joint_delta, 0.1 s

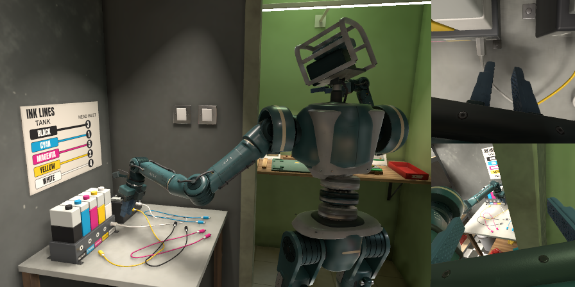R joints 60 36 -5 114 -58 81 -13, 355 -125 564, -2 99 -14, 100 2 0, 110. L joints -18 51 46 76 39 -84 12, 250 741 83, 10 29 -95, 79 -60 -10, 24. Torso joints 491. Base. Camera -905 600 570, 97 -18 -18, -19 -98 1

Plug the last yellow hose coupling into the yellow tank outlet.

L418484583503525511387500 B500500500
